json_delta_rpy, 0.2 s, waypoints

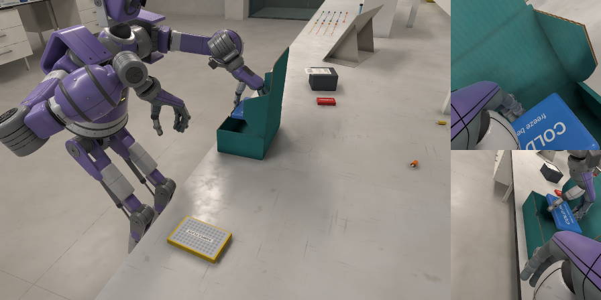R 383 -228 1037, -5 -7 -100, 46 88 -8, 40, tips 15 20 124, 21 74 125, 4 74 125, -12 75 122. L 557 12 1021, 0 0 -100, -100 0 0, 85, tips 15 3 125, 21 -97 126, 4 -97 125, -13 -97 122. Base. Camera 833 -901 1479, -31 77 -55, 93 36 -2

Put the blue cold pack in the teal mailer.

{"right": {"position": {"x": 0.1, "y": 0.2, "z": -0.2}, "thumb": {"thumb_x": -0.5, "thumb_y": 0.0, "thumb_z": -0.4}, "index": {"index_x": 0.0, "index_y": 0.1, "index_z": 0.0}, "middle": {"middle_x": 0.0, "middle_y": 0.7, "middle_z": -0.3}, "ring": {"ring_x": -0.9, "ring_y": -0.8, "ring_z": -0.3}}, "left": {"position": {"x": 1.0, "y": -1.0, "z": -40.0}, "rotation": {"roll": 0.0, "pitch": 0.1, "yaw": -0.1}, "grip": 0.73, "thumb": {"thumb_x": -0.7, "thumb_y": -30.0, "thumb_z": 1.0}, "index": {"index_x": -1.0, "index_y": 18.1, "index_z": 0.9}, "middle": {"middle_x": -0.2, "middle_y": 10.0, "middle_z": -0.2}, "ring": {"ring_x": 0.5, "ring_y": 6.0, "ring_z": 0.7}}, "base": {"forward": -0.1, "left": 0.0, "turn_left": 0.0}}
